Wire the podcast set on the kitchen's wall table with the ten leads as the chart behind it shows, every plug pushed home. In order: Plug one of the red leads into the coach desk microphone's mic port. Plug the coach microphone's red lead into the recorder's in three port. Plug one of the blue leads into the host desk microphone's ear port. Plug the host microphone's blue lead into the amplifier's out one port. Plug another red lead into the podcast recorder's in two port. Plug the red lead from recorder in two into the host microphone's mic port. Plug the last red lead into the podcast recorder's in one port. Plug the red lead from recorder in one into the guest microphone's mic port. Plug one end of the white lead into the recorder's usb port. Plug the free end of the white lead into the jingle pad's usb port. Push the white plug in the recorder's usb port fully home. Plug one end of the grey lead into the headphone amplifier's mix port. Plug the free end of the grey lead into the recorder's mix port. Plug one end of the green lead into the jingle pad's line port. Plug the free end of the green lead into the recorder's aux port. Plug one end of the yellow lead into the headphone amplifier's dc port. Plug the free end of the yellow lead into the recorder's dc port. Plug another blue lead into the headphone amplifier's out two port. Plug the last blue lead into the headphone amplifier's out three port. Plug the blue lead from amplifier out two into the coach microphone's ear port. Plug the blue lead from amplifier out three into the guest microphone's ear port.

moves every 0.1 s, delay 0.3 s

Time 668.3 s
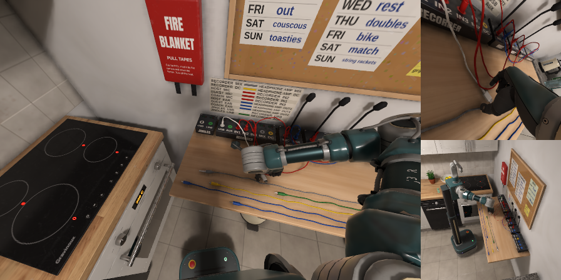C551 R557646321510598486581500558033t516513625i515578625m506543574r490540566l479540559e601559297 E493552

Rt500506500i500492500
Rt500511500i500489500
Rt500511500i500490500
Rt500503500i500497500
Rt501512497i502488497m500500498r500500498l500500498
Rt500502500i500499500m500501500r500500501l500499500
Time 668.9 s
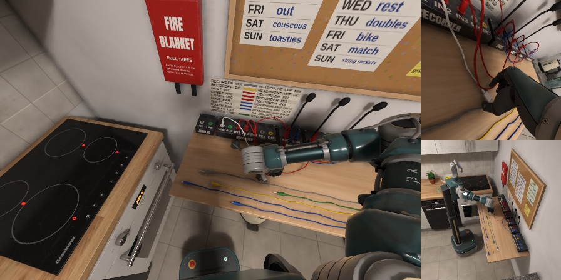C551 R557646321511598486581500558019t515523624i515569625m506543574r490540566l479540559e601559297 E493552

Rt500506499i500494499m500500499r500500499
Rt501512496i502488496m500500497r500501498l500500499
Rt500499500i500501500m500500501r500500501l500500501
Rt500505499i500496499m500500499r500500499l500501499
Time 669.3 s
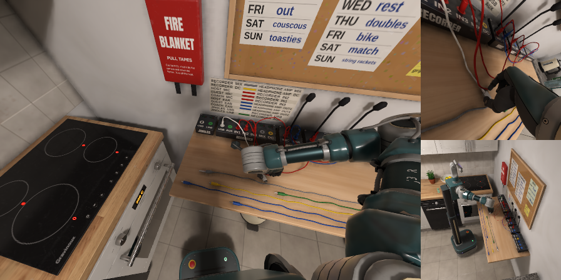C551 R557646321511598486581500558006t516531623i516561624m507543573r490540565l479539558e601559297 E493552

Rt499490503i498511503m500500502r500500502l500500501
Rt499494502m500500501
Ri499507502
R498500498
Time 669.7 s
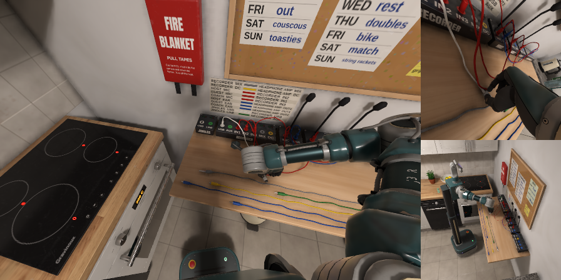C551 R557646321511598486581500558002t516534622i516559623m507543573r490540565l479539559e601559297 E493552

hold
hold
hold
hold
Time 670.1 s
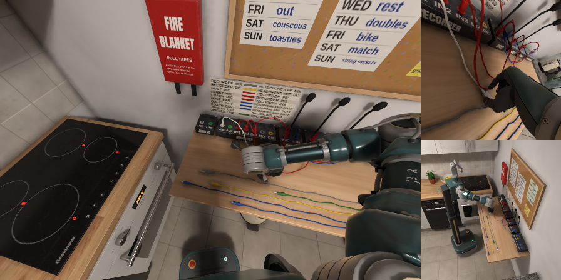C551 R557646320511598486581500558011t515529624i515566625m507544574r490541566l478539559e601559297 E493552

R499502499
R499505499
R499506499
R499505499
R499505498500500501500
